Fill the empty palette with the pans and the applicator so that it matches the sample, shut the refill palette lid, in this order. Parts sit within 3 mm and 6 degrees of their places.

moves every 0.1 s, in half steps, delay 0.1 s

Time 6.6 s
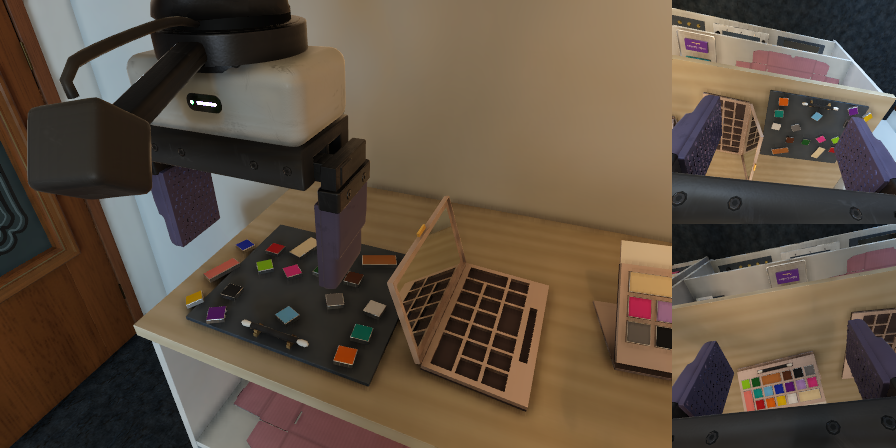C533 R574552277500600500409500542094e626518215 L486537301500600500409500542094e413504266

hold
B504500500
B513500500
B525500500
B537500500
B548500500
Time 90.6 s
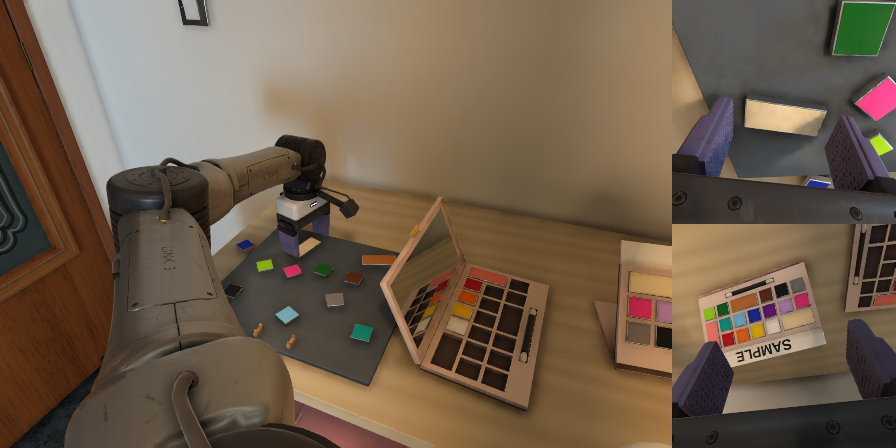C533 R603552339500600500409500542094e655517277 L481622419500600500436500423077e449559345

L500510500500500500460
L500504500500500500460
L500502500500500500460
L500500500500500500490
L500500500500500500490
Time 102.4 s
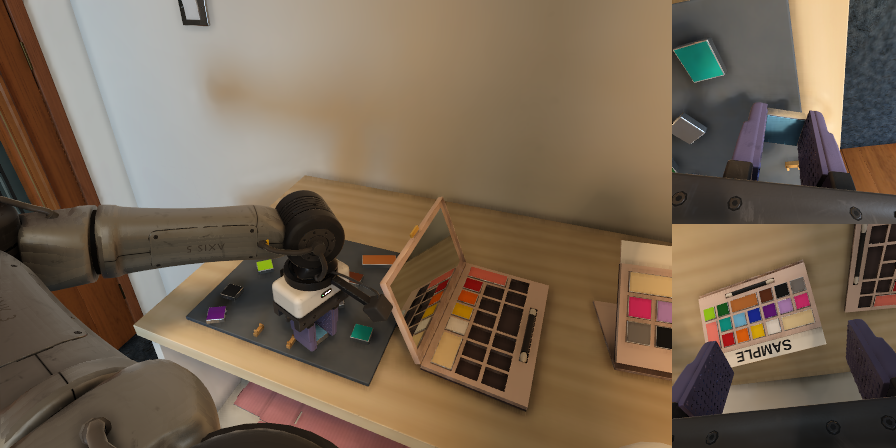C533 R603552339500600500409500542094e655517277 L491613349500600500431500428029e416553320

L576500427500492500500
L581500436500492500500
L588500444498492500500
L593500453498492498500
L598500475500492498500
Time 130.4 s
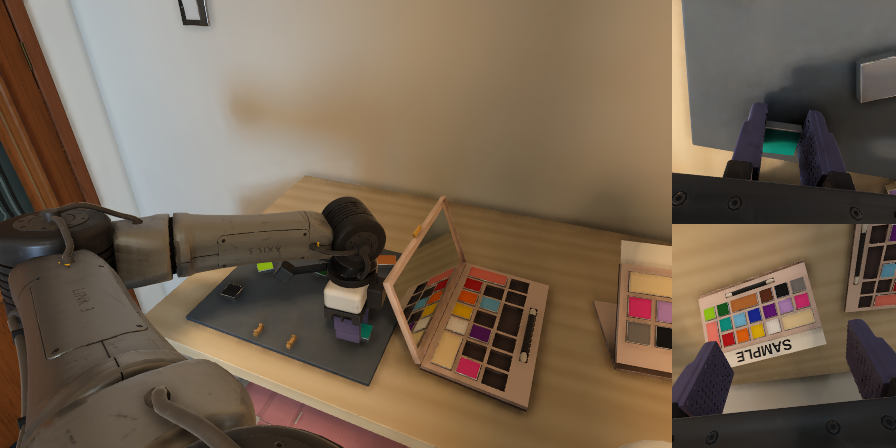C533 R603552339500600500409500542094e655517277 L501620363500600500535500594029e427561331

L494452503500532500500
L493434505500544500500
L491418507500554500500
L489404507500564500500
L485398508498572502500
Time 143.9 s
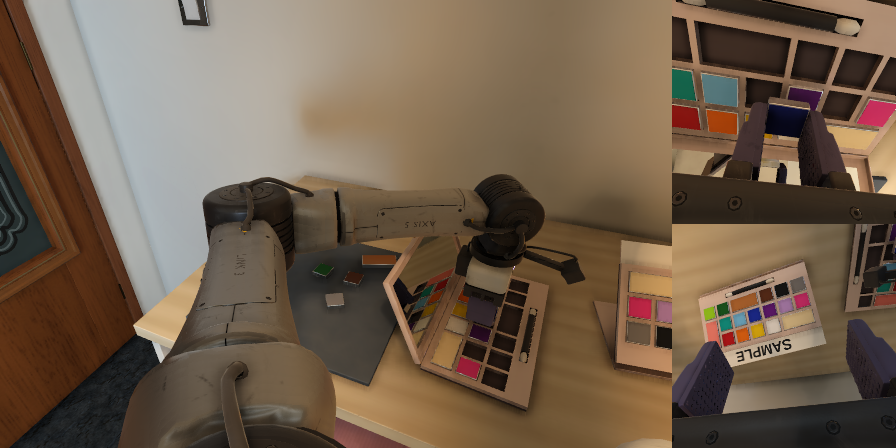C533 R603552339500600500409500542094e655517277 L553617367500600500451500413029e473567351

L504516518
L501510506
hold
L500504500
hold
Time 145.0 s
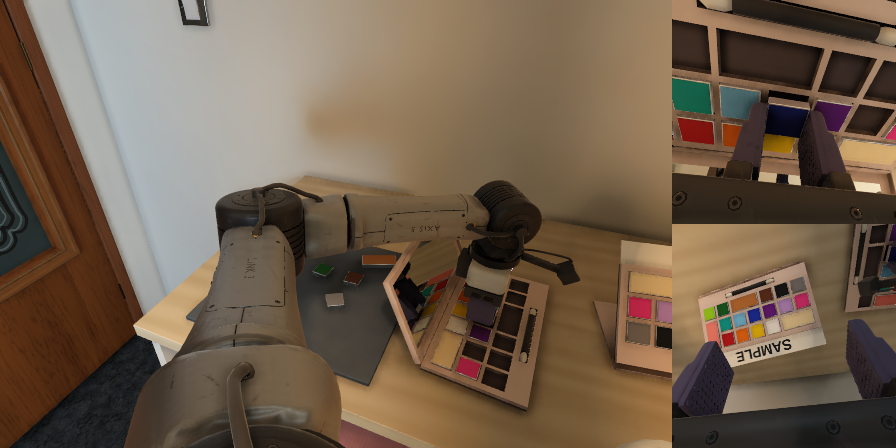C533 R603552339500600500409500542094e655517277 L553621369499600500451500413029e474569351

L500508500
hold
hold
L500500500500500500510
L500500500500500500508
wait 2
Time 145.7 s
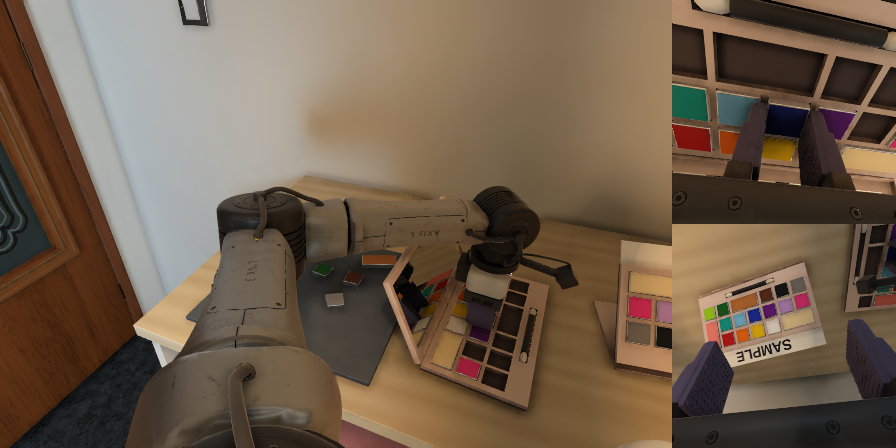C533 R603552339500600500409500542094e655517277 L553623369500600500452500412029e474570351

hold
hold
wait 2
L500488500
L500476500500502500510
L496462500500504500500
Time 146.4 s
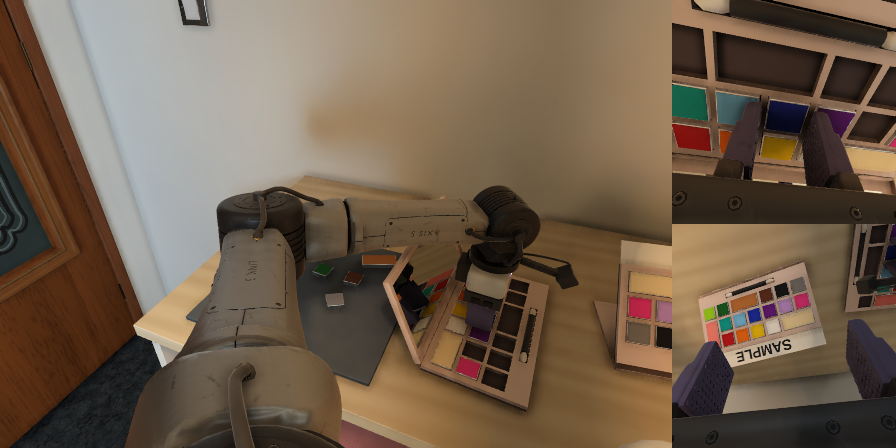C533 R603552339500600500409500542094e655517277 L553621369500600500452500412037e474569351

L492452503500506500500
L487434506500510500500
L481418508500512500500
L469408514500514500500
L458406517500514500500
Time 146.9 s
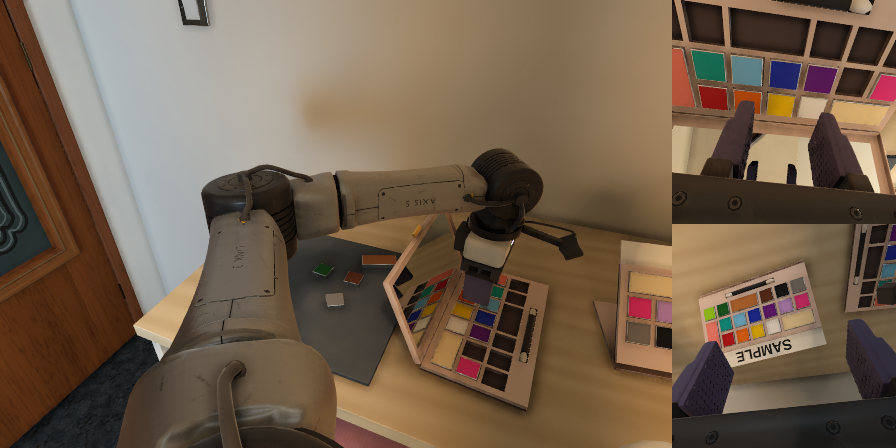C533 R603552339500600500409500542094e655517277 L550604370500600500445500417047e469560352

L444408522500516500500
L432418526500518500500
L421432529500516500500
L413444534500516500500
L406458537500516502500
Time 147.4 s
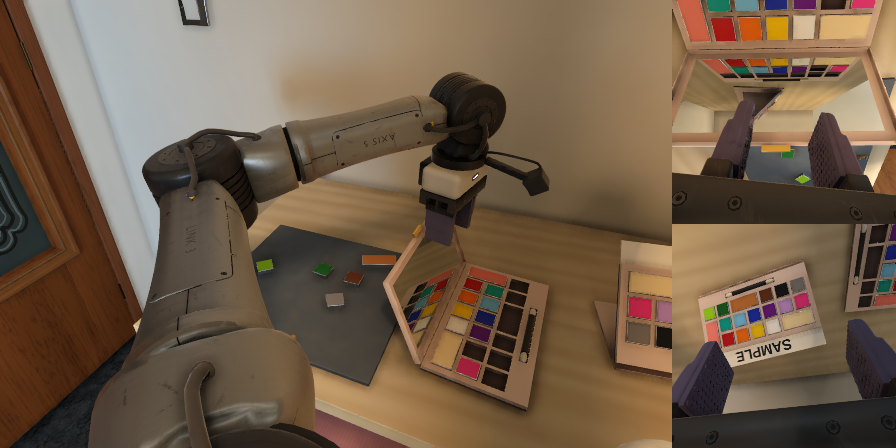C533 R603552339500600500409500542094e655517277 L532582377501600501433501426047e455550348

L402470537498516502500
L400482540500516500500
L398490540500518500500
L398500540500518500500
L398508540500516500500
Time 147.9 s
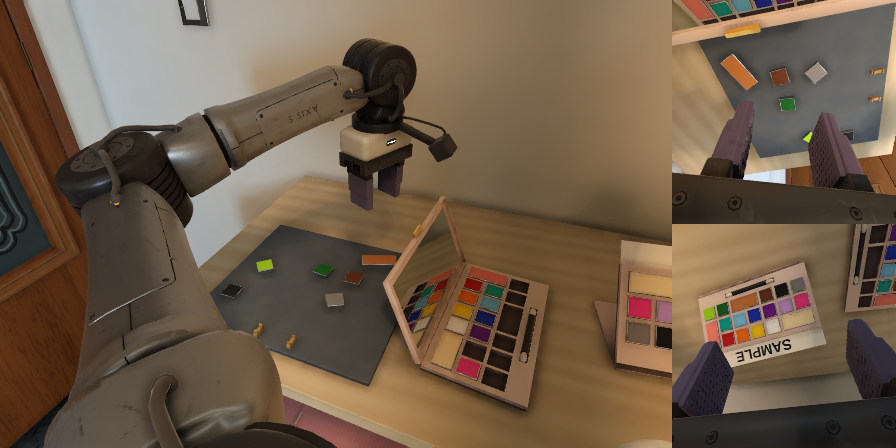C533 R603552339500600500409500542094e655517277 L505576388500600500422500438047e439549341

L400520540500516502500e454500471
L402528539500516502500e461502474
L406540537500516500500e465506474
L411554534500518500500
L421568531502518500500
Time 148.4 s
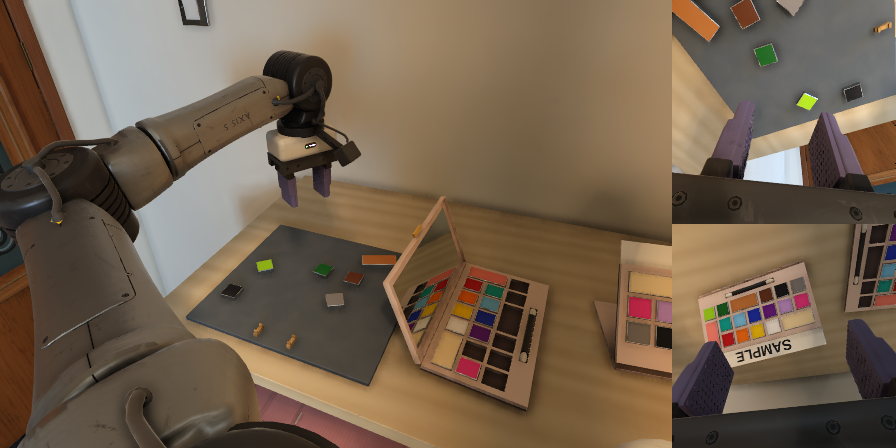C533 R603553339500600500409500542094e655517277 L479583398500600500413500450047e429550333

L432580526502516500500
L444590520500516502500
L456596517500516502500
L471590513500514500500
L481576508500512500500
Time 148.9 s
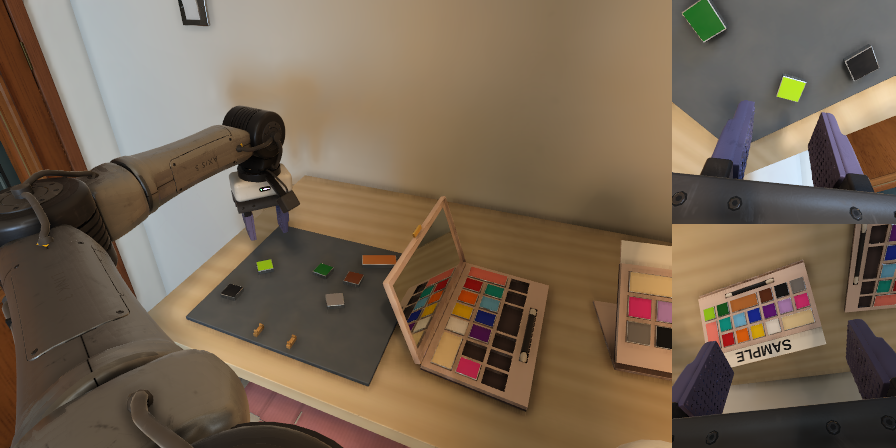C533 R603552339500600500409500542094e655517277 L463607404500600500407500464047e427557331

L489556505502510500500
L494538503502508500500
L498518500500506500500
hold
L500500500
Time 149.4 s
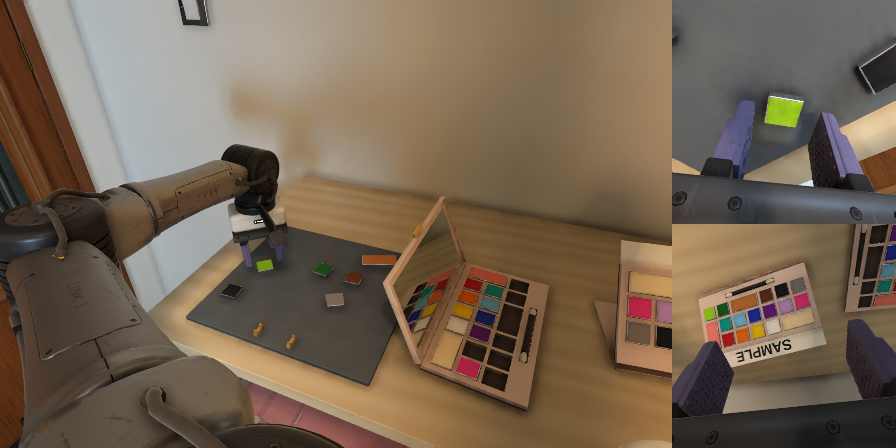C533 R603552339500600500409500542094e655517277 L461618405500600500404500472047e428560331

hold
L500502500
L500512498
L502522498
L502524498
L502518498500500500460
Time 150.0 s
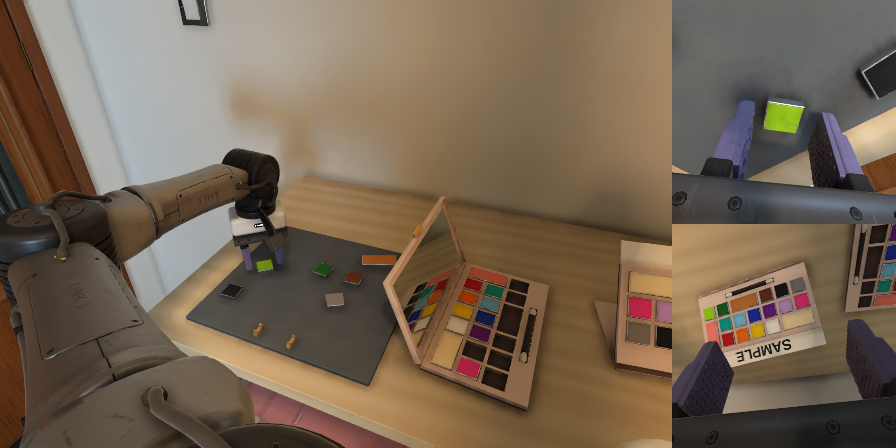C533 R603552339500600500409500542094e655517277 L461621405500600500404500472047e428561331

L500510500500500500460
L500504500500500500460
L500502500500500500460
L500500500500500500466
hold
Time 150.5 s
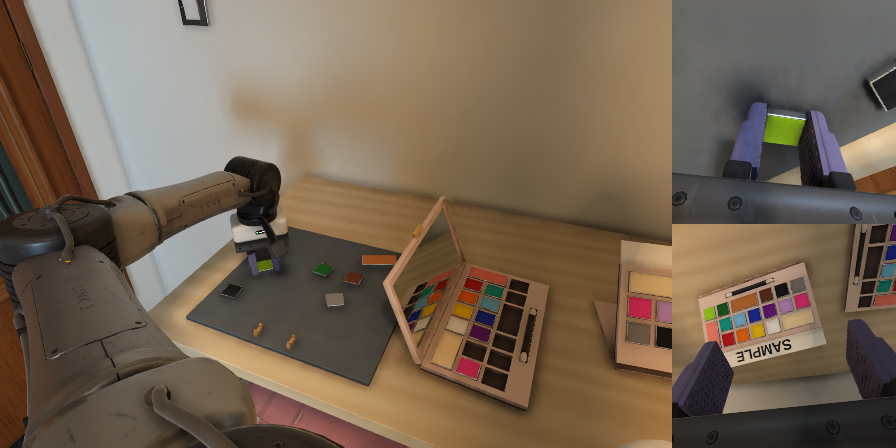C533 R603552339500600500409500542094e655517277 L461623405500600500404500472029e428561331

hold
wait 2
L500484500
L502468500
L504458500500498500500
L508452499500494500500
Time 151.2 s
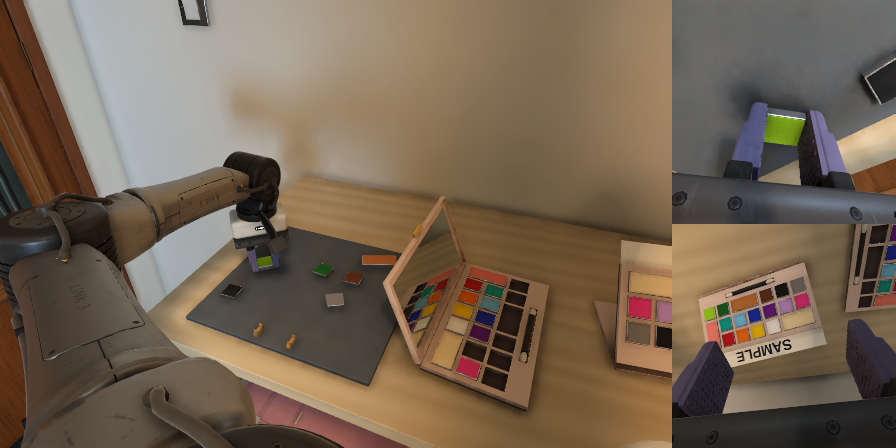C533 R603552339500600500409500542094e655517277 L462618405500600500404500472029e427560331

L518438498500490500500
L528424497500490500500
L543418493500488500500
L559418491500486500500e516472516
L573426490500484500500
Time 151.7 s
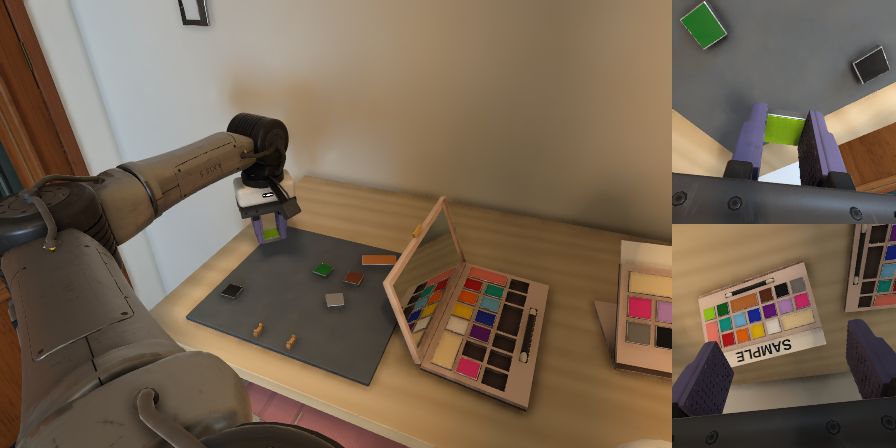C533 R603552339500600500409500542094e655517277 L469600403500600500407500463029e429554333

L581436489500484500500
L591450486498484500500
L597460485498486500500
L601470484500486500500
L603478484500484500500
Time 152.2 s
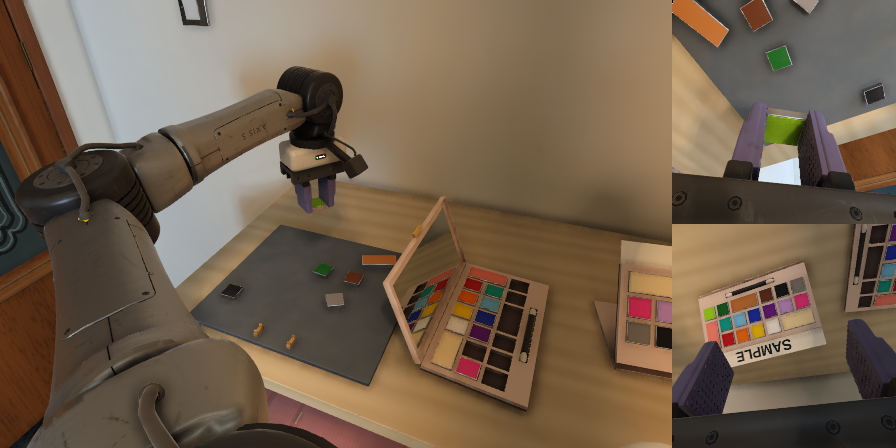C533 R603552339500600500409500542094e655517277 L493585400500600500414500450029e440551341

L605486484500484500500
L605492486500484498500
L605496486500484498500
L605500484500484500500
L603504484500484500500
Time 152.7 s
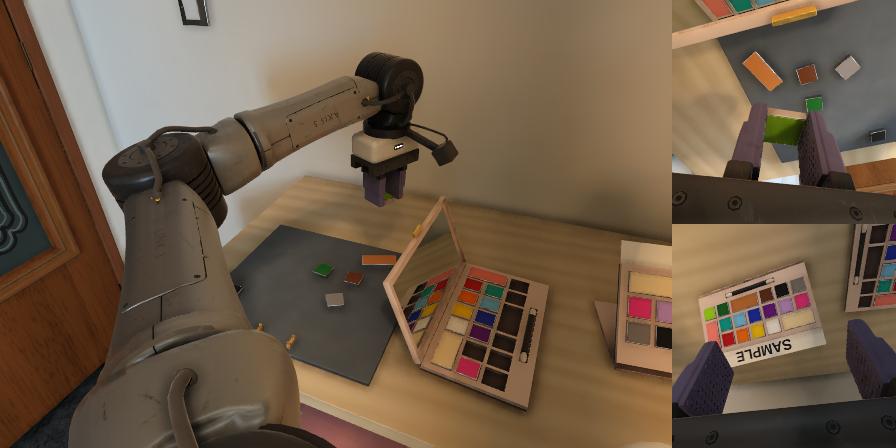C533 R603552339500600500409500542094e655517277 L521582396500600500422500437029e458551349

L605510484500486500500
L603518484500486500500e576500517
L603524484502484500500
L599530485502484498500
L597540485500484500500
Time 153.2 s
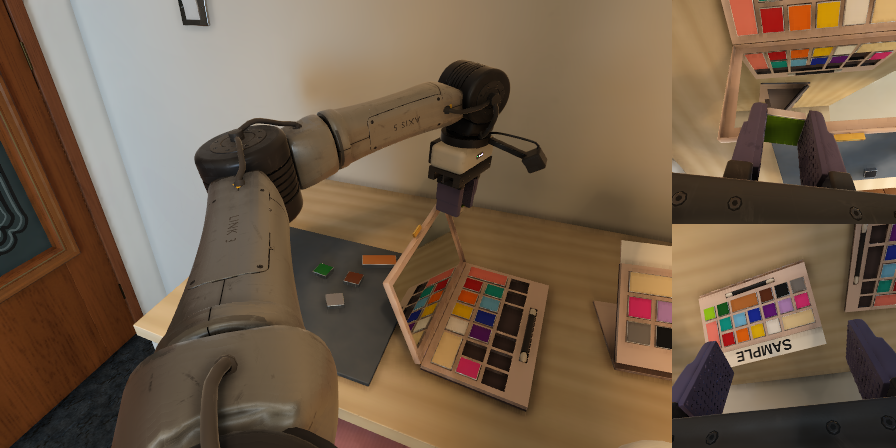C533 R603552339500600500409500542094e655517277 L549586392500600500432500426029e480552354

L589552486500484500500
L583564489500484500500
L569576490500486498500
L557584491502486500500
L540580493502486500500
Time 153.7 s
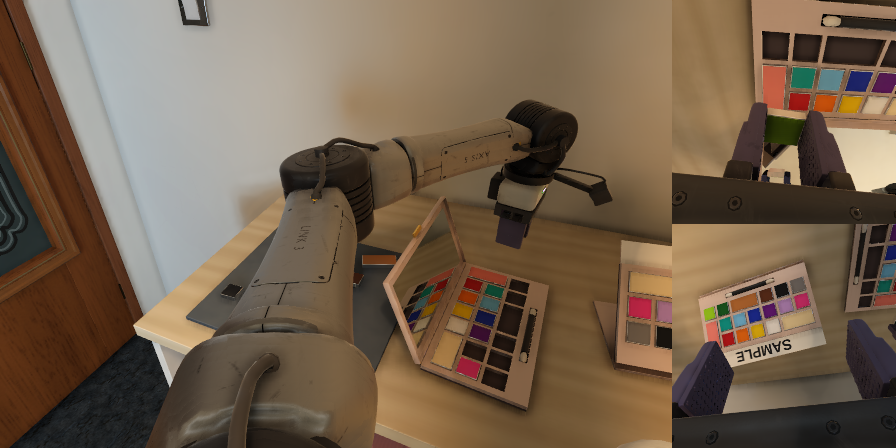C533 R603552339500600500409500542094e655517277 L571603388500600500444500417029e499560353

L526570495500490500500
L514554498500492498500
L508536499500492498500
L502522500
L502510500
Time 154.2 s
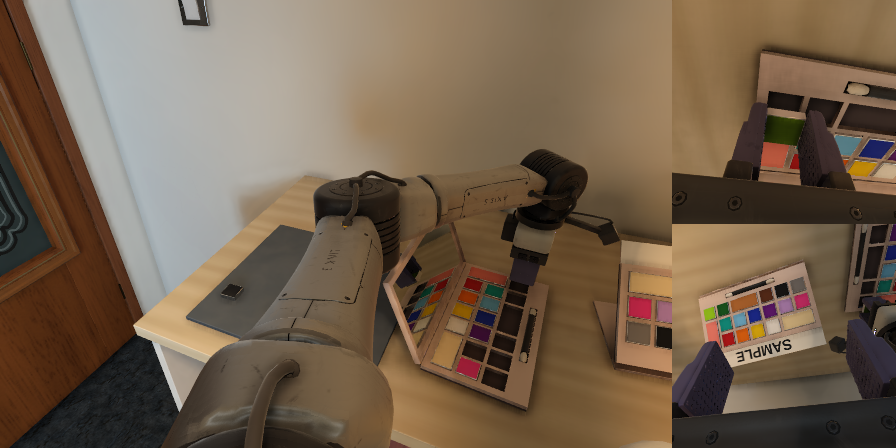C533 R603552339500600500409500542094e655517277 L576618387500600500452500412029e503567352

L500506500
L500504500
hold
hold
hold
L500506500
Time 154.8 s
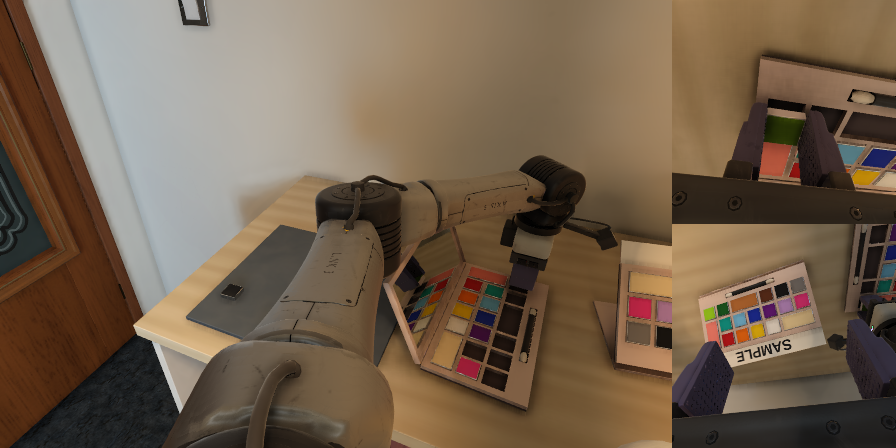C533 R603552339500600500409500542094e655517277 L576619387500600500452500413029e503568352

L502512498
L502514498
L500512500
hold
L500502500
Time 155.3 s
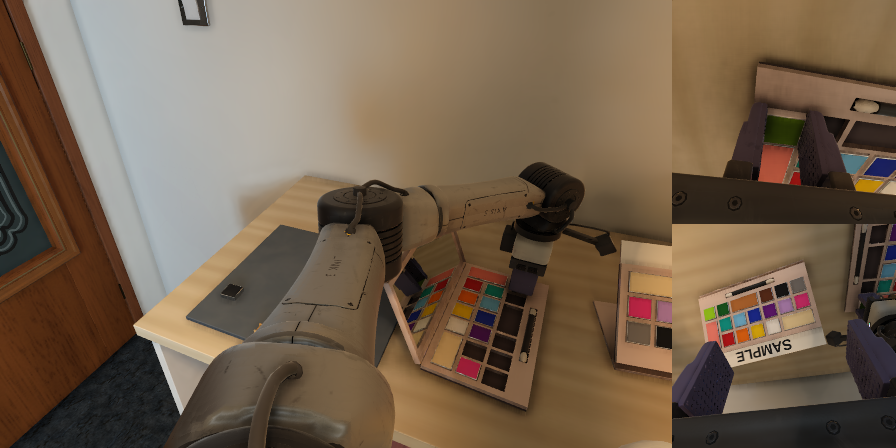C533 R603552339500600500409500542094e655517277 L577622387500600500451500413029e503569351

hold
L500500500
L500500500500500500510
L500504502500500500508
L500506500
L500504500
hold
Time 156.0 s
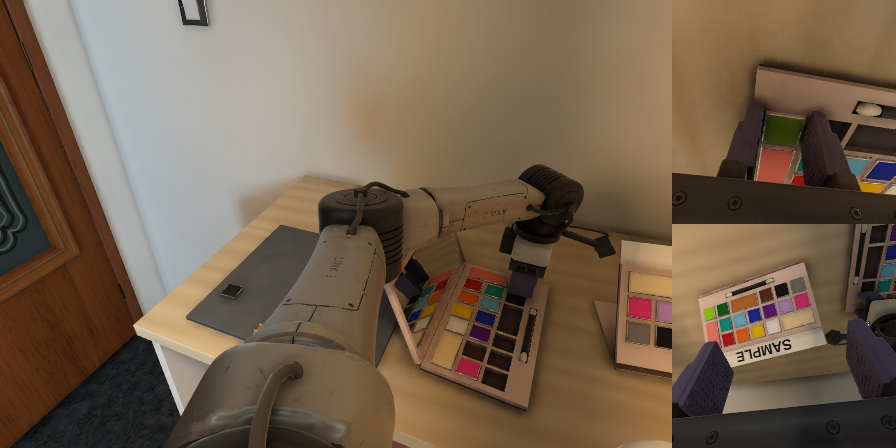C533 R603552339500600500409500542094e655517277 L577623387500600500451500413037e504569351

hold
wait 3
L500488500
L498474500500502500540
L496462502502510500540
L492452503500522500540
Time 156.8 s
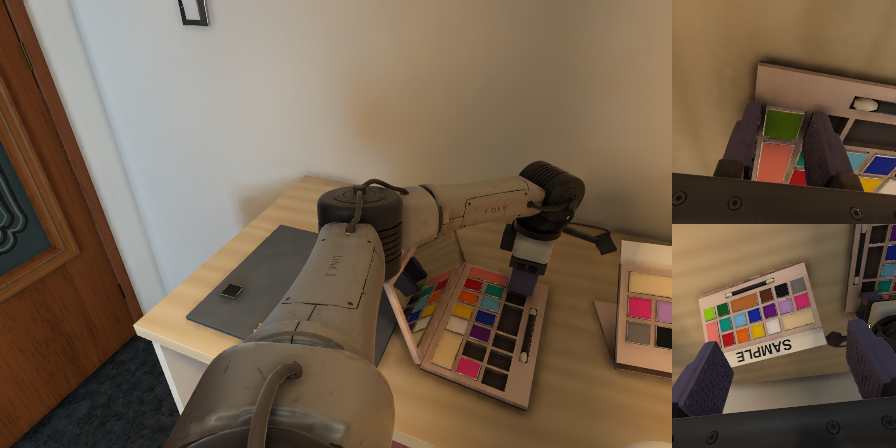C533 R603552339500600500409500542094e655517277 L576618387500600500449501414037e503567352

L486432504500534500540
L477414509500542500540
L463406512500546502532
L451406516500548502500
L438412521500548500500
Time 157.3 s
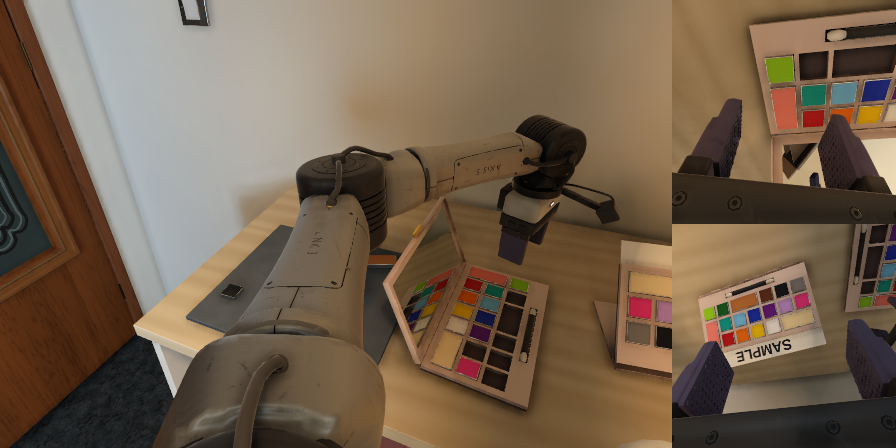C533 R603552339500600500409500542094e655517277 L570599389500600501423500436073e495555354

L423424527498546500500
L409442532498546500500
L401462533500546500500
L395480536500546502500
L393492536500546502500
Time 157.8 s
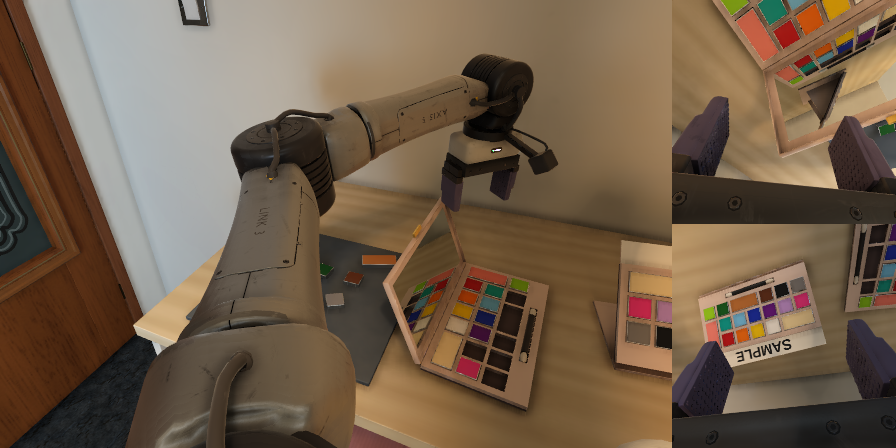C533 R603552339500600500409500542094e655517277 L547583397500600500403500475083e476548354

L391498537500540500500
L391500537500532500500
L392500539500520500500
L399506536500510500500
L440544519500504502500
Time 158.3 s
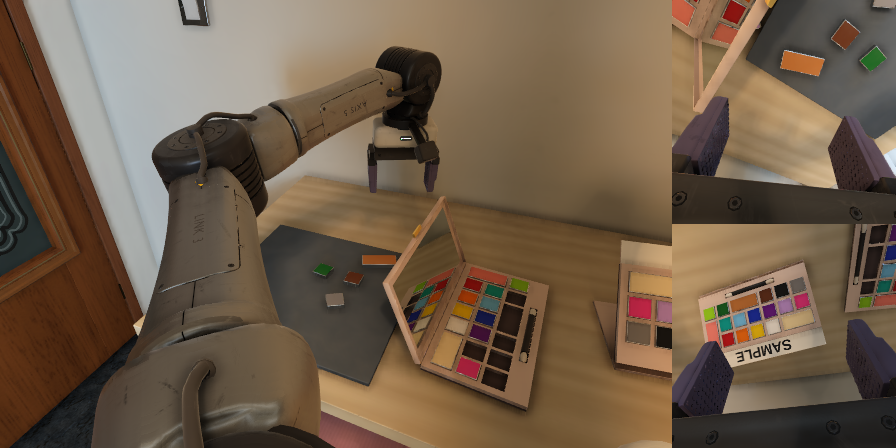C533 R603552339500600500409500542094e655517277 L515582408501600500400501504083e459549350

L484586504
L511610493
L515610492500500500500
L511598493
L509582495
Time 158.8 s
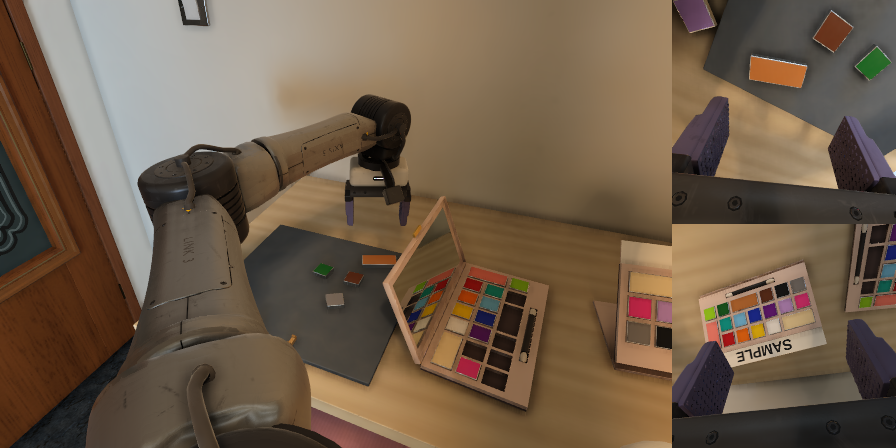C533 R603552339500600500409500542094e655517277 L515606408500600500400500505083e458560349

L508560497
L506540497
L502520498
hold
hold
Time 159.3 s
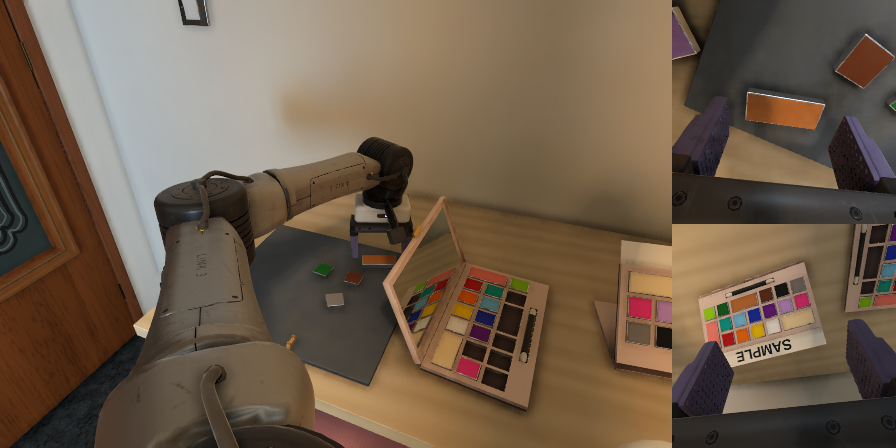C533 R603552339500600500409500542094e655517277 L516618407500600500400500505083e459564349

hold
hold
L502512500
L502524498
L500524498
L500518498500500500460
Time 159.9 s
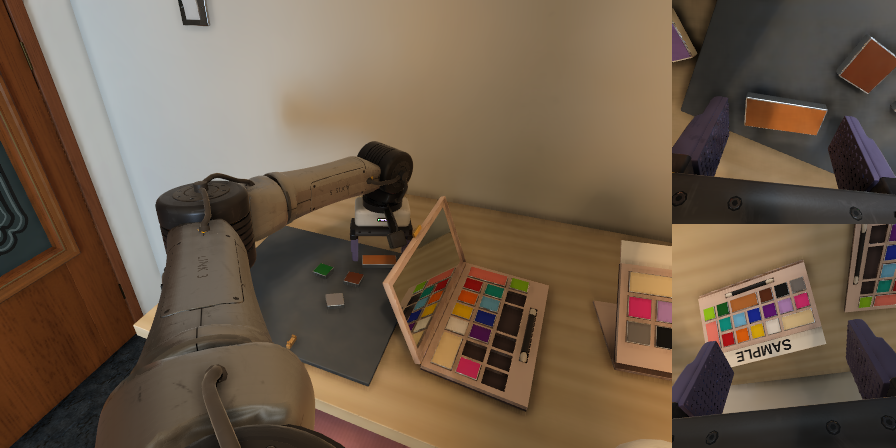C533 R603552339500600500409500542094e655517277 L516621407500600500400500505083e460565348

L500510500500500500460
L500506500500500500460
L500502500500500500460
L500500500500500500460
L500500500500500500490
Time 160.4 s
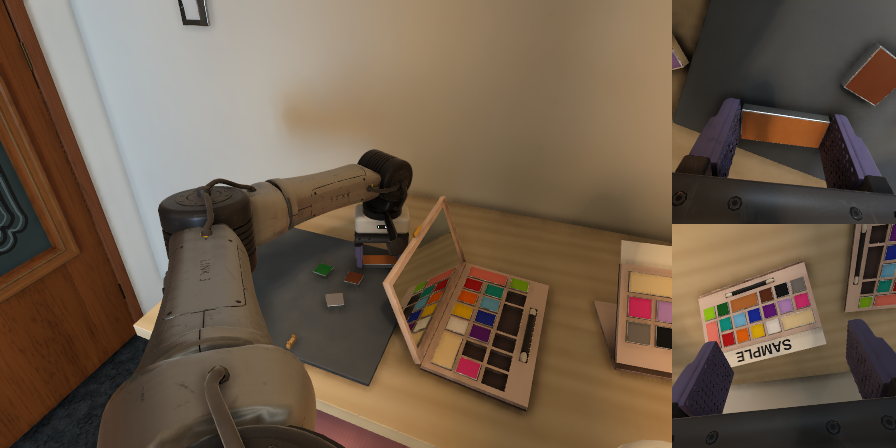C533 R603552339500600500409500542094e655517277 L516623407500600500400500505065e460566348

L500500500500500500490
L500500500500500500490
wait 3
L500484500
L500468500
L496454502
L494448503
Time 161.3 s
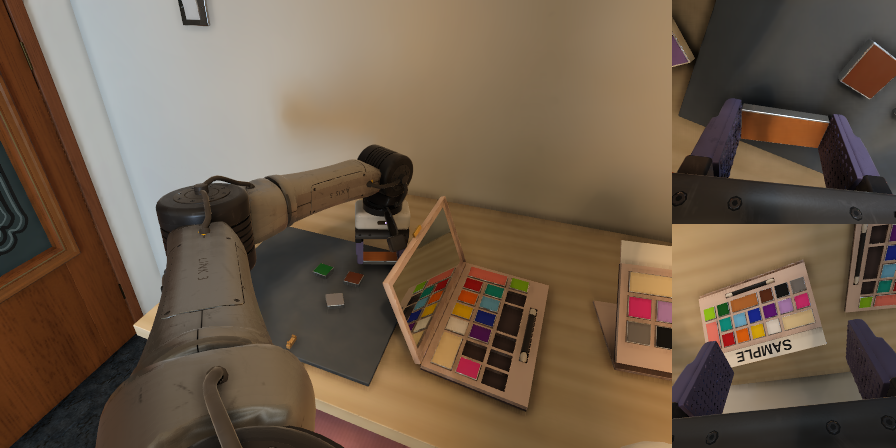C533 R603552339500600500409500542094e655517277 L516618407500600500400500505065e459564349

L493432505
L489414507
L487398508
L489392505
L498400500
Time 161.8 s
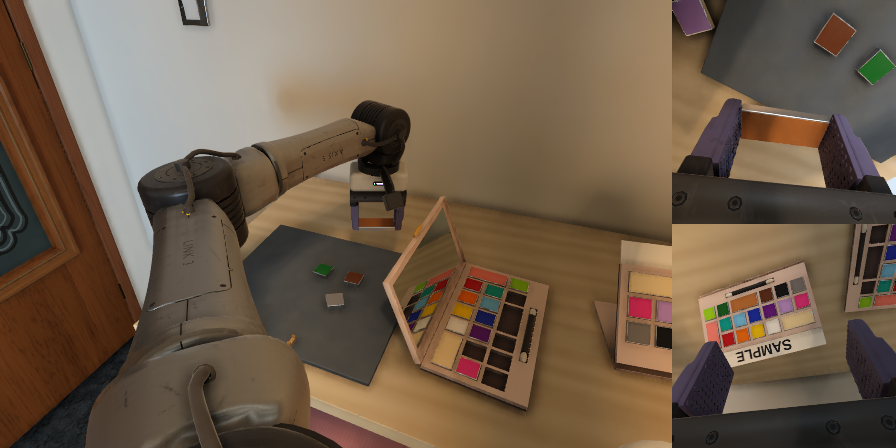C533 R603552339500600500409500542094e655517277 L513596408500600500400500505065e457554349

L515416488
L546452465500498500500e511476505
L576484441500494500500e519490508
L589500432498484500500e527502509
L591502429498474500500e536506512
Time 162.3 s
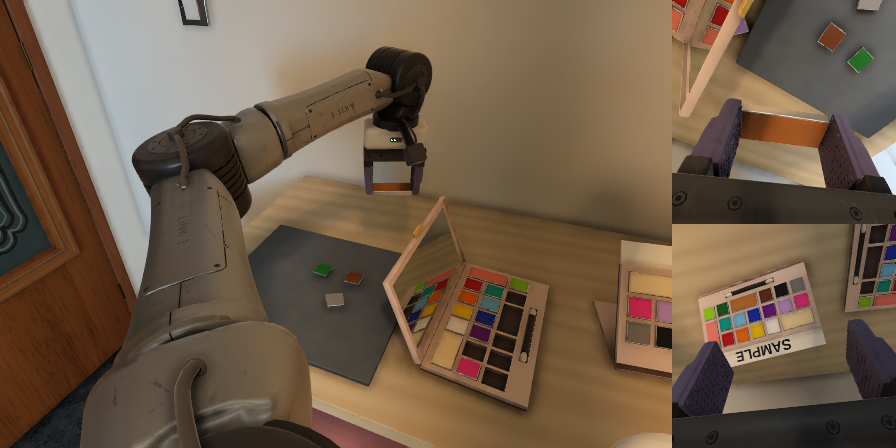C533 R603552339500600500409500542094e655517277 L524582399500600501400500501065e461549350

L591504431500464500500e540504512
L589508432500456498500e544502511
L587520432500452498500
L583536434500452500500
L576556441500454500500
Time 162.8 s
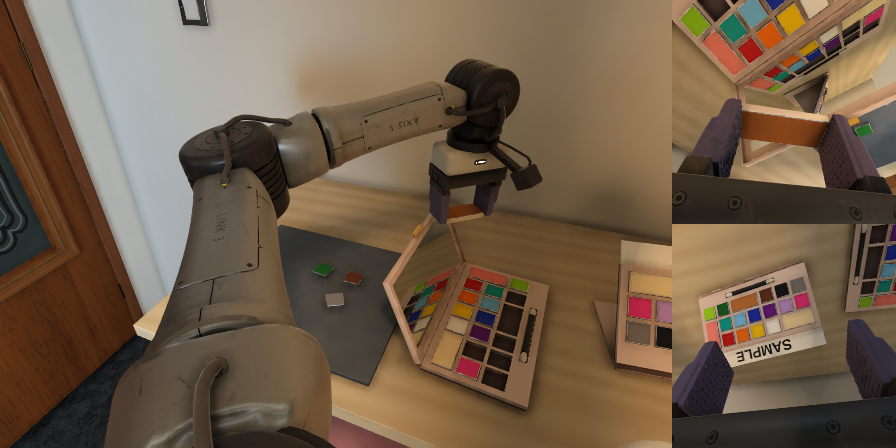C533 R603552339500600500409500542094e655517277 L548585381500600501406500465065e474551353

L569572450500454498500
L554588460500452498500
L541596467500452500500
L528590477500452500500
L519578486500454500500
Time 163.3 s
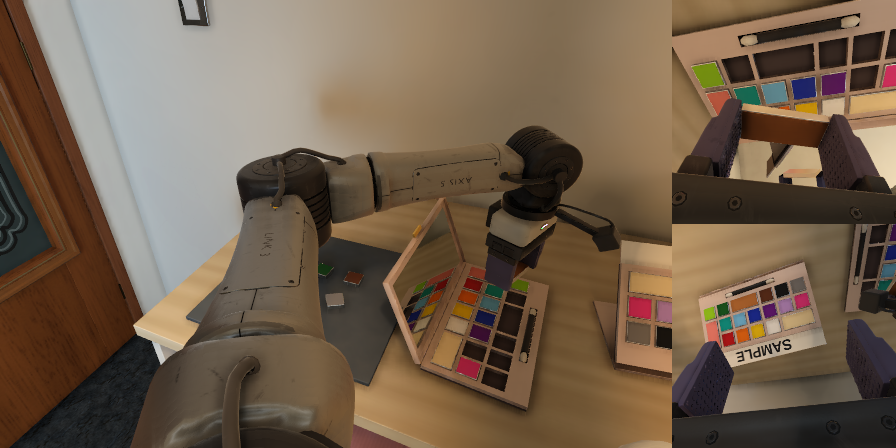C533 R603552339500600500409500542094e655517277 L563607369499600500430500428065e484563353

L511556493500462498500
L506538495500472498500
L502522498500484500500
L500512500
L500506502
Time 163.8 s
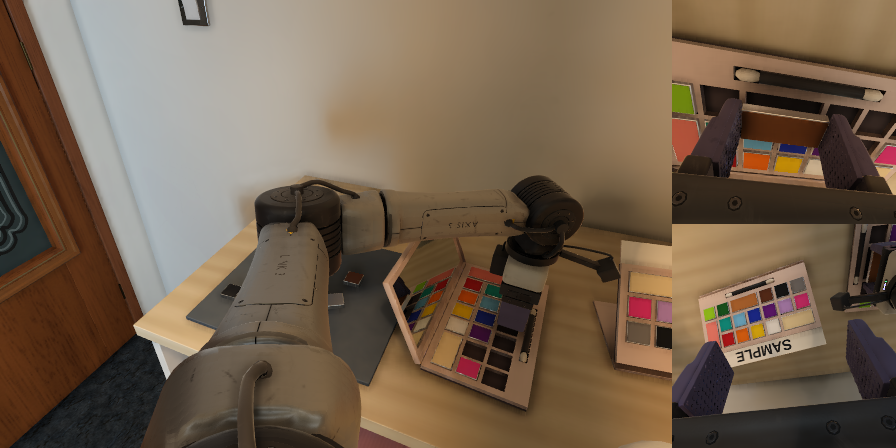C533 R603552339500600500409500542094e655517277 L566619368500600500452500412065e485569352

hold
L500502500
hold
hold
hold
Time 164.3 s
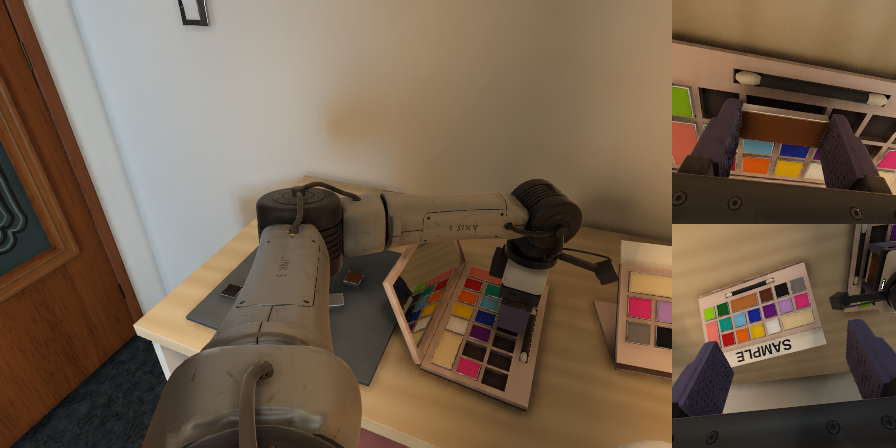C533 R603552339500600500409500542094e655517277 L566619368500600500451500413065e485569352

L500506500
L500512498
L500514498
L500512500
L500508500
L500502500
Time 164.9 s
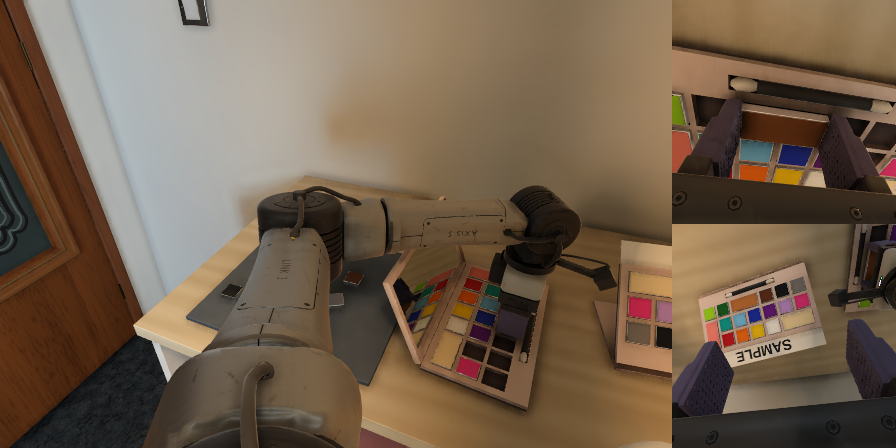C533 R603552339500600500409500542094e655517277 L566622368500600500451500413065e486571352

hold
hold
L500502500500500500510
L500504500500500500508
L500504500
hold
